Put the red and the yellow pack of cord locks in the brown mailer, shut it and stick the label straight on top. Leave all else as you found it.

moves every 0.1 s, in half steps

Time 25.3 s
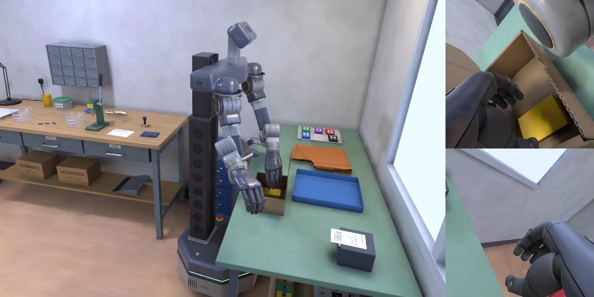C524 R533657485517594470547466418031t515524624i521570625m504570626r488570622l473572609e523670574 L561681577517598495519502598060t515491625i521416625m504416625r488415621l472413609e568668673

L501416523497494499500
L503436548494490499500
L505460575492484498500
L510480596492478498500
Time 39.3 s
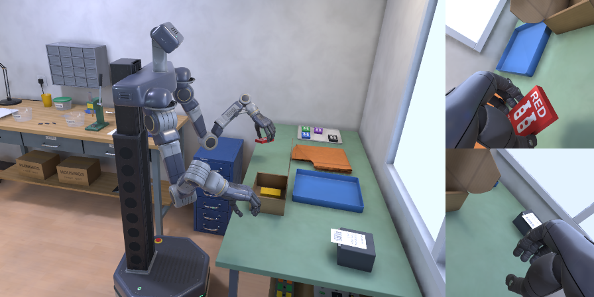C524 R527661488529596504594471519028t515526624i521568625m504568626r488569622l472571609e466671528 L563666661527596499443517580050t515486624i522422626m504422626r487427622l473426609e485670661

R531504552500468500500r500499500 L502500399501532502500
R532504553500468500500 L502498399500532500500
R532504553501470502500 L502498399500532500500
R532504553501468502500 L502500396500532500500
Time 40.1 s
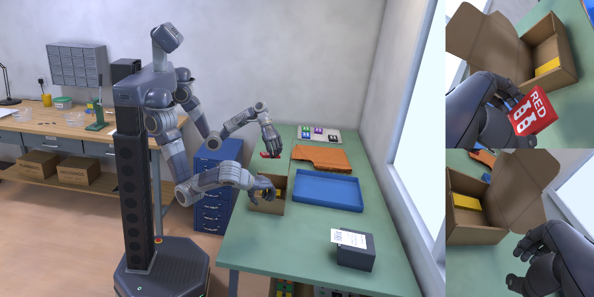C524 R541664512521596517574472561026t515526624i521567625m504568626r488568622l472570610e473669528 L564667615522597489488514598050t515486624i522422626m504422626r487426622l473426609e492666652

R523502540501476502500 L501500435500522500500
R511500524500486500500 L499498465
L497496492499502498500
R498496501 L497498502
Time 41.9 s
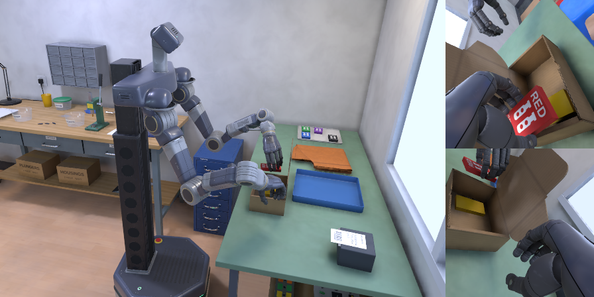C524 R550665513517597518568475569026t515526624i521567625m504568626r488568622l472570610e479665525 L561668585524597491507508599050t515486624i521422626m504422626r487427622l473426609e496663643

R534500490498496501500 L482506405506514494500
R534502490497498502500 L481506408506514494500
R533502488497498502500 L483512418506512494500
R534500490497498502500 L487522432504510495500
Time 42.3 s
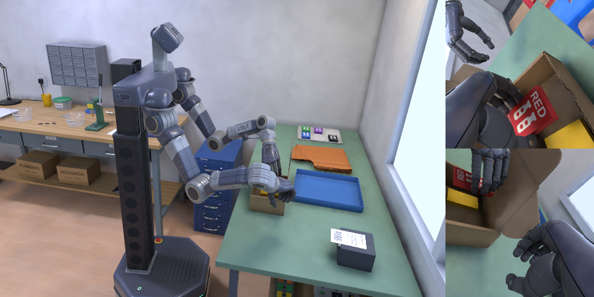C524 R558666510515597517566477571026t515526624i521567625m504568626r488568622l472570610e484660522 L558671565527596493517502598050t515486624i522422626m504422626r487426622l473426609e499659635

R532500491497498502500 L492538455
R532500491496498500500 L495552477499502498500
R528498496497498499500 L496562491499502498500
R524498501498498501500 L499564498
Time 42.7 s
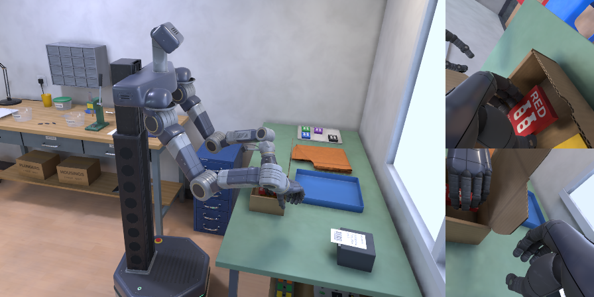C524 R565666509514598515565480573026t515526624i521567625m504568626r488568622l472570610e489656519 L557684559528596493520502598050t515486624i522422626m504422626r487427622l473426609e497660633

R520500506 L499556503
R515500509498498501500 L499546503
R510500515 L498536501
R509500521 L498524501t501489499i499507499m500503499
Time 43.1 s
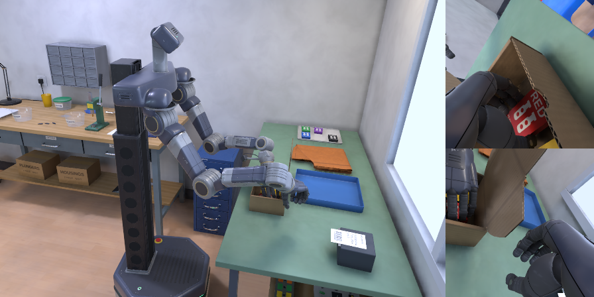C524 R569667510512598515565481574026t515526624i521567625m504568626r488568622l472570610e491653519 L557693559528596493520502598050t515486624i522422626m504422626r487427622l473426609e494663634

R506500525 L499512503t500496500i500502500m500501500r500501500
R502498525 L499504503t500501500i500499500m500499500r500499500l500499500
R500498526 L498500501t500502500i500498500m500498500r500497500l500497500
R502500525 L497496502t500503500i500497500m500497500r500496500l500496500
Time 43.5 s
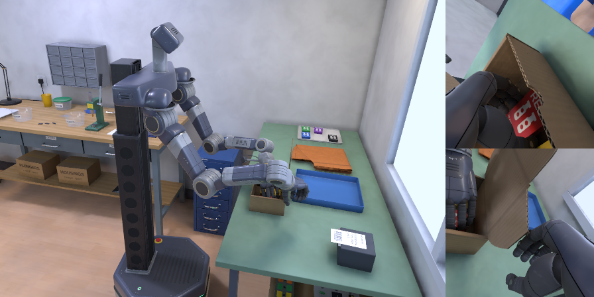C524 R570667516512598515565481574026t515526624i521567625m504568626r488568622l472570610e491655522 L557695559528596493520502598054t515489625i521420626m504420626r487425622l473424609e493663635

R501500521 L497482502t500504500i500496500m500496500r500495500l500495500
R501498516 L498466504t500501500i500498500m500498500r500494500l500494500
R499498510 L499468513503500505500t500499500r500494500l500495500
L500480522505500511500t500495500i500503500m500503500r500499500l500499500
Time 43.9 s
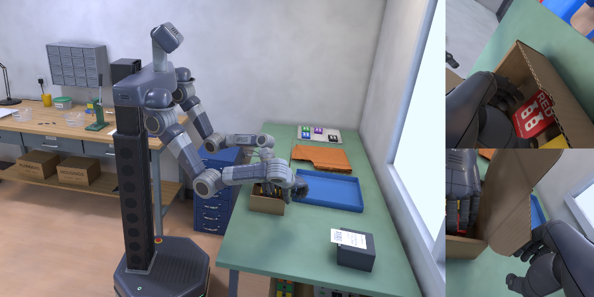C524 R571667519512598515565481574026t515526624i521567625m504568626r488568622l472570610e491656523 L557689561526596494520501598058t515490625i521418626m504417626r487418622l473417609e495662634

L500490526506500513500t500494500i500502500m500502500
L501498528506500513500t500497500i500503500m500503500r500503500l500502500
L500502526506500513500t500497500r500503500l500502500
L498508523505500511500t500491499i500505499m500504499
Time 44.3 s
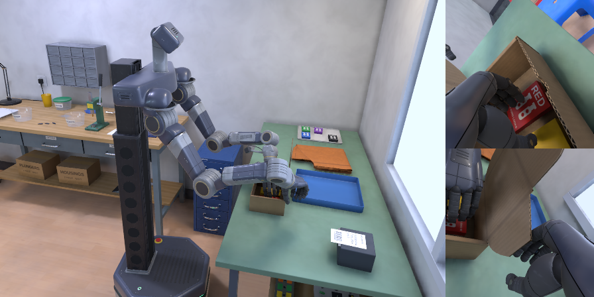C524 R571667519512598515565481574026t515526624i521567625m504568626r488568622l472570610e491656523 L557690566516599498520499598049t515485625i521421626m504420626r487421622l473419609e498660635

L499516513t500497500i500502500m500501500
L499522506501500502500t500492499i500505499m500504499
L497514502t500503500i500499500m500501500
L498512504m501500500
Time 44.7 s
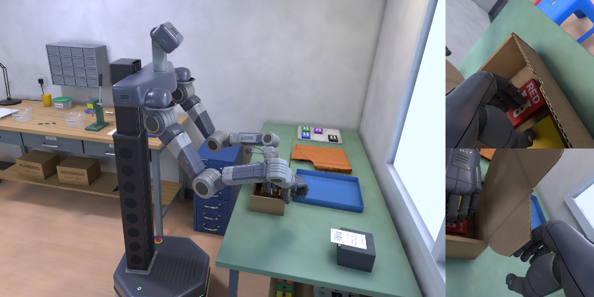C524 R570667519513598515565481574026t515526624i521567625m504568626r488568622l472570610e491656523 L557692567514599498520499598042t515480624i521424625m504423625r487422622l473420609e498660635

Lm500499501
Li500497501m500499500
R499498503
hold
R491498504 Li500497501
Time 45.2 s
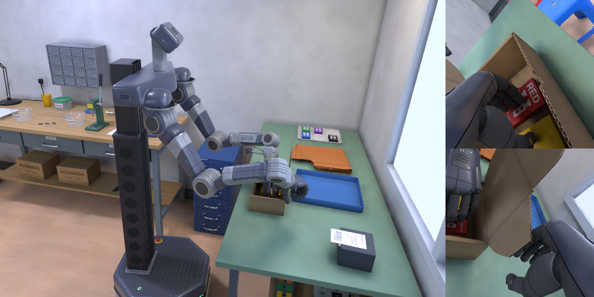C524 R570667519513598515565481574026t515526624i521567625m504568626r488568622l472570610e491656523 L557692567514599498520499598045t515483624i521423625m504422625r487422622l473420609e498660635

R473500506500502500500
R460502509502504496500
R455502512506506494500 Li501496501
R455506515507510493500t500498500i500502500m500501500r500501500l500501500
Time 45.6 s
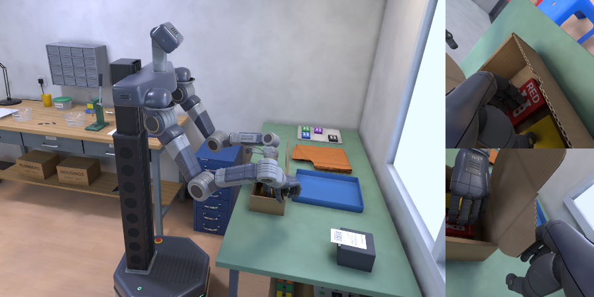C524 R563667520516597516566478571026t515526624i521567625m504568626r488568622l472570610e485661526 L557692567514599498520500598046t515483624i521423625m504422625r487422622l473420609e498660635

R457508518511514491500
R460510523513518487500t500497500i501503500m500502500r500502500l500503500 Li500496501
R463508528514520484500
R470504531514524484500t500497500i501504500m500503500r500503500l500504500
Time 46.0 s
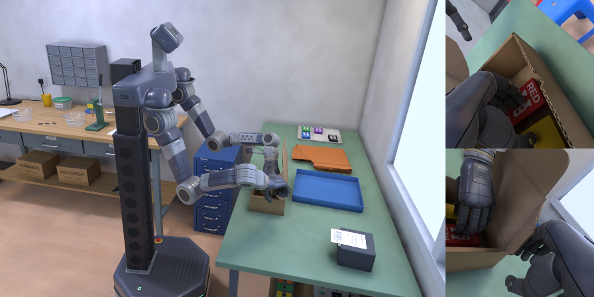C524 R555669525528594522573465559032t515524624i521571625m504570626r488570622l472572610e472671534 L557692567514599498520500598046t515484624i521423626m504422625r487422622l473420609e498660635

R478500533512528485500 Li500495501
R486498537507530486500t500497500i501505500m500504500r500504500l500503500
R493496540507530486500
R499496539507530488500t500496500i501506501m500503500r500503500l500503500 Li500494500
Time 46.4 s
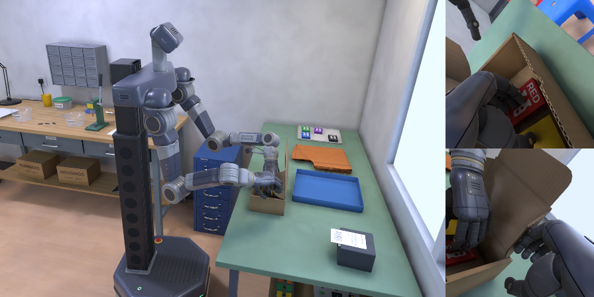C524 R552669532543588520579453538038t515521624i521574625m504574626r488574622l472576610e456676544 L557692567514599498520500598046t515484624i521423626m504422625r487422622l473420609e498660635

R503496541505532490500t500497500
R507498541503534491500t500496500i501506500m500503500r500503500l500503500
R512500540500534493500t500498500
R516500540500534493500t500497500i501505500m500503500r500503500l500503500
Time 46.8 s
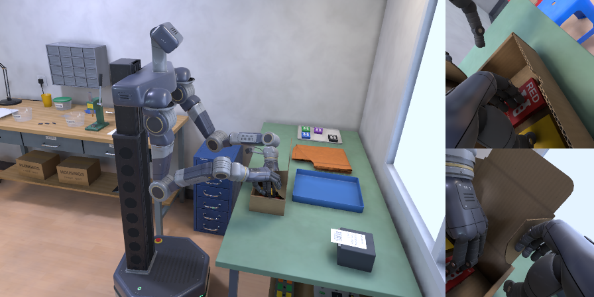C524 R553669540552585510583447516046t515517624i521579625m504577626r488577622l472579610e442678549 L557692568514599498520499598046t515484624i521423625m504422625r487422622l473420609e498660635

R520500539500534493500i501504500
R527502538498532494500t500497500i501505500m500503500r500503500l500503500
R533502533500532496500
R533500526500526496500i500503500 Li501495501
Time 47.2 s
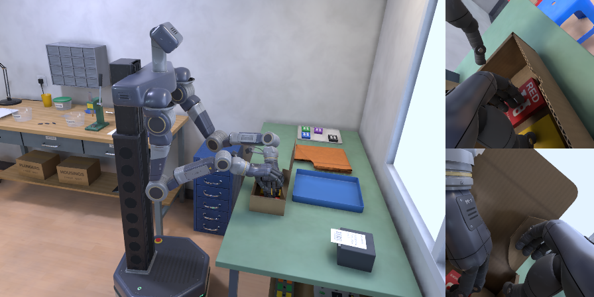C524 R559669547556583497583444494052t515514624i522582625m504580626r488580622l472582610e440677548 L557692568514599498520499598046t515484624i521422625m504422625r487422622l473420609e498660635

R530498514498516497500
R520498506
R508498502i500502500
R502500499500500500500i500501500
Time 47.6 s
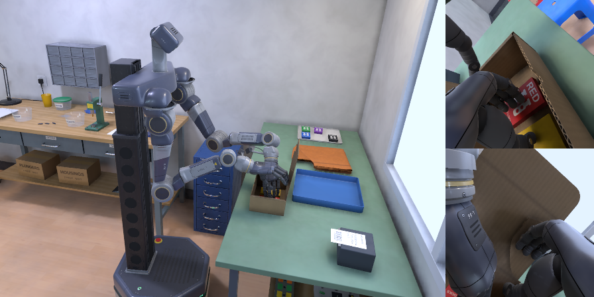C524 R563669549557582492581443488052t515514624i521582625m504580626r488581622l472583610e444678548 L557692568514599498520500598046t515484624i521422626m504422625r487422622l473420609e498660635

hold
hold
R484500489499488503500t500503500i500499500m500499500r500499500l500499500
R466500477499476503500t501508499i500496500m500497499r500498500l500498500
R457496473500468504500t501515498i500493500m500495499
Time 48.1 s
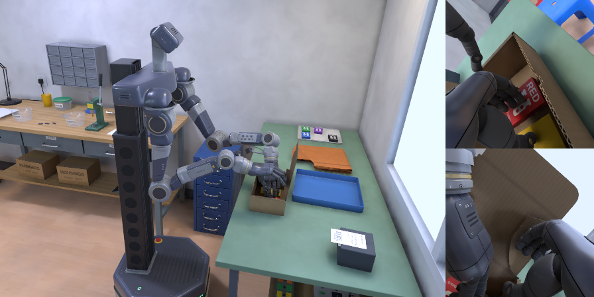C524 R560669546556583497582444496048t515517624i521580625m504579625r488580622l472582610e440677548 L557692568514599498520500598046t515484624i521422626m504422625r487422622l473420609e498660635

R452494476500466504500t501514498i500492499m500495499r500498500l500498500 L496510500
R451492486500464507500t499495501i500499500m500500501 L495492503
R452492495498464511500t499491501m500501500r500498500l500498500 L495472510t500499500i500499500r500501500l500501500
R456490502496466512500t499491501m500501500 L496446519t500495500i500506499m500501500
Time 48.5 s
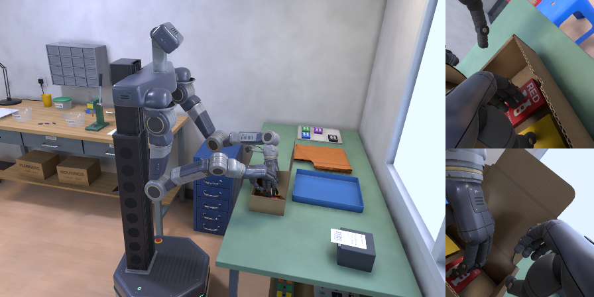C524 R549668543550586510584449518040t515520624i521575625m504576625r488578622l472579610e439677550 L557689569514599499520498598048t515483624i521419626m504422625r487422622l473420609e498660635

R460492504493466512500 L496430531t500490499i499509499m500502500r500503500l500503500
R469494511489466512500 L499424543498498501500t500498500i500504500m500503500
R481500515486470511500 L504428550497496502500t500497500i500502500r500504500l500504500
R491504520482472509500 L510448560493488504500t500502501i500501500m500503500l500502500
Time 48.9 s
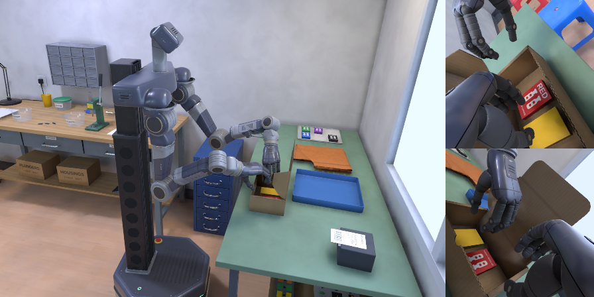C524 R542667545539591514580458543044t515518624i521576625m504576625r488577622l472579610e446678548 L557673577514599498518500598037t515478624i521426625m504425625r487425622l472423609e501658638

R497506525479470509500 L516466568489480505500t500498500i500502500m500501500r500503500l500503500
R502506529478470507500 L517480575484476505500t500492499i500506500m500502500
R506506532478472507500 L519486578483474506500t500499500i500501500m499500500r500503500l500503500
R508508535480472506500 L520488580484472508500t500496500i500502500m500502500
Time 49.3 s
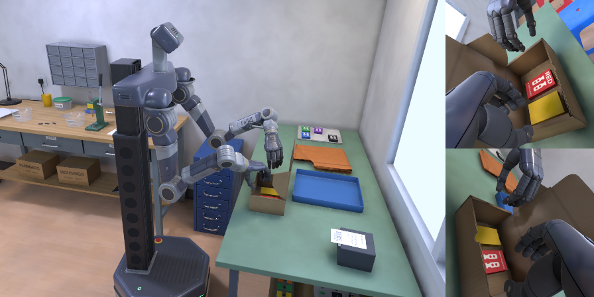C524 R542669551532595507570472566044t515518624i521576625m504576625r488577622l472579610e455677546 L561668593511599489500511599030t515473624i521430625m504427625r487428622l472426609e499661644

R512508537479472504500 L520488580484472508500t500502500i500502500m500503500r500503500l500503500
R516510540479472501500 L521490577485472507500t500501500i500501500m501500500
R518512543481470500500 L525490572485474507500t500496499i500503499m500501500r500502500l500502500
R520514542481470500500 L535494561489480505500t500499500i500502500m500503500
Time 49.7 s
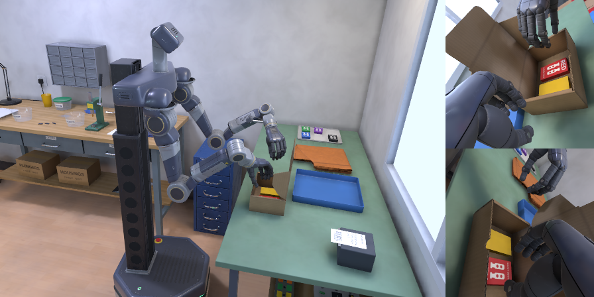C524 R546672559529596499553485583044t515518624i521576625m504576625r488577622l472579610e463675544 L566665610509597479478523595029t515474624i521432625m504428625r488431622l472429609e497663650

R520518539482470502500 L547496543493486504500t500498500i500502500m500501500
R519530533487468501500 L565498520499494503500t501492498i500505499m500502499
R521542525490468499500 L579502501504500502500t500500501i500501500m500501500
R521550518493468500500 L582504487507504503500t500496499i500502500m500502500
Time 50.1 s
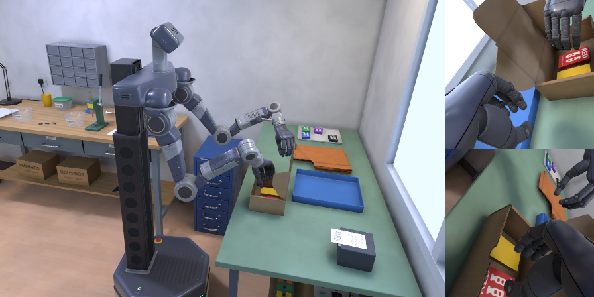C524 R551678566529596495531496595044t515518624i521576625m504576625r488577622l472579610e469673544 L581665615507597477472524593020t516468623i521436625m504431625r488432622l472430609e505656652

R519556511496468500500 L572504480508506502500t499506501i500497501m500502501
R514550507498478501500 L544504465507504500500
R505540504500490500500 L515502453
R498532501499496498500 L494500449
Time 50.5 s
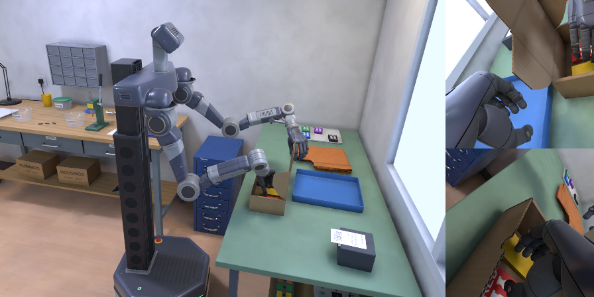C524 R554690569529596497515498599044t515518624i521576625m504576625r488577622l472579610e471673543 L592667609504598481474519595025t515473624i521433625m504433625r488432622l472430609e514646649

R497526499 L485500455501502497500
R499514498 L488500474
L496502491500500500500
R499512498
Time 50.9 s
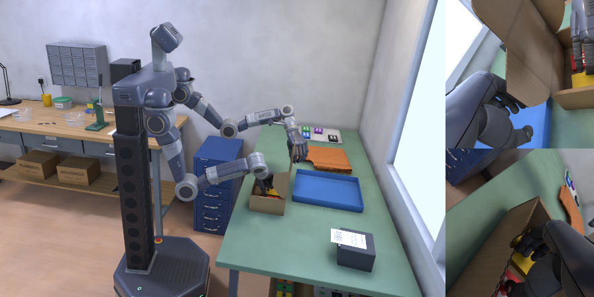C524 R554692569530595498514498599043t514518624i521576625m504576625r488577622l472579610e470673543 L590667602505598481475519595026t515474624i521433625m504433625r488432622l472430609e513647646

L500500500
Rt501499501 L497498502
Ri501501501 L482498505500498500500
L466500510497496499500
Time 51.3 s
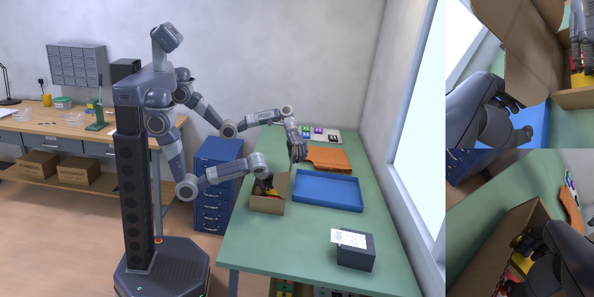C524 R554692569530595498514498599043t514518625i521576625m504576625r488577622l472579610e470673543 L588667603505598481474519595026t515474624i521433625m504433625r488432622l472430609e512648647

Rt502499500 L457502511494494499500
R499514498i501502501 L454504510492492498500t500501501i500498500m500498500r500499500l500499500
L454508506488490496500
Rt502499500 L453510501485486495500t500502500i500497500m500497500r500497500l500497500
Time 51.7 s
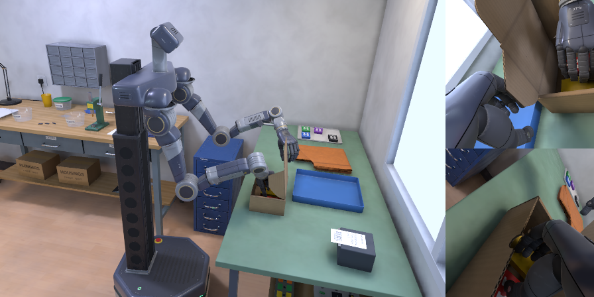C524 R554692569530595498514497599043t515517624i521575625m504576625r488577622l472579610e470673543 L579668605509597475469526591029t515475625i521431626m504431625r488431622l472429609e502659648

L453510494481480493500
L456508488480478491500t500503500i501497500m500497500r500497500l500497500
L463504483483474492500
Ri501503500 L469500477486472493500t500504500i501496500m500497500r500497500l500497500
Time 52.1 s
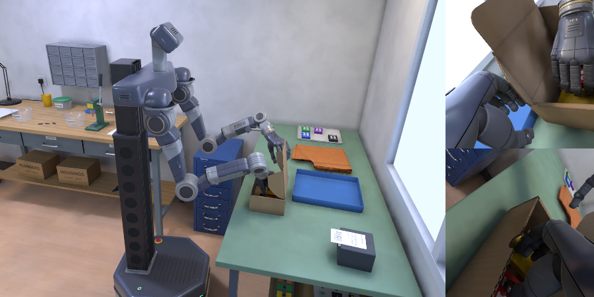C524 R554692569530595498514497599044t515517624i521575625m504576625r488577622l472579610e470673543 L570669602520592465455540580034t514477625i521428626m504428626r487428622l472426609e485670647

Ri501504500 L474496471487470491500
L478496466487468491500t501503500i501496500m500497500r500497500l500497500
L481496463490468492500t501502500i501496499
L486498459493468493500t500503500i501494499m500497500r500497500l500497500
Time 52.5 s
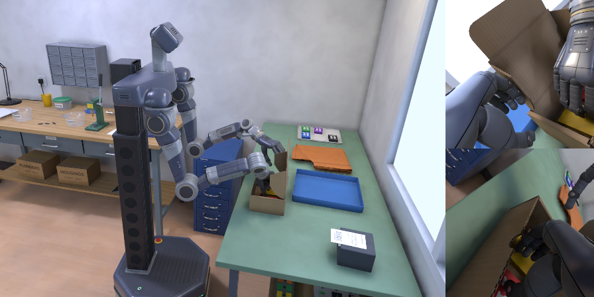C524 R554692569530595498514498599044t515517624i521576625m504576625r488577622l472579610e470673543 L566669596534587464440550563041t515481625i521425625m504425626r487425622l472423609e470675647

L490498459495468492500t500503500
Ri501504501 L494500457496466493500t500504500i501494500m500497500r500496500l500497500
L500500455497466495500
L506500453497466495500t500503500i501495501m500497500r500497500l500497500
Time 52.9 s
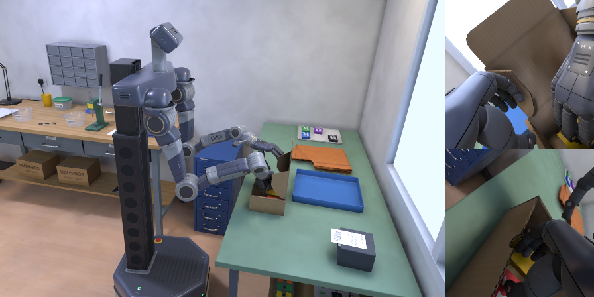C524 R554692569530595498514498599044t515517624i521576625m504576625r488577622l472579610e470673543 L565669588546584471428554543048t515485625i521421624m504422626r487421622l472420609e463677647

L510500453498466494500i500495501
Ri500504501 L515500457500470496500
L519498466501480497500
L519498478501490497500i501498500
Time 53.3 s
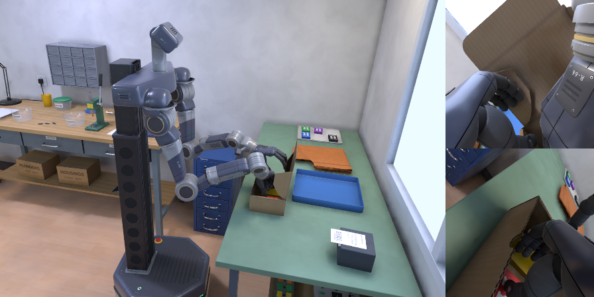C524 R554692569530595498514498599044t515518624i521576625m504576625r488577622l472579610e470673543 L568669580554582481422557527052t515486625i521418625m504420626r487420622l472418610e465676641

Ri501504501 L512500490499496498500i501499500
hold
hold
Rt502498501
Ri501504501 Li500499501
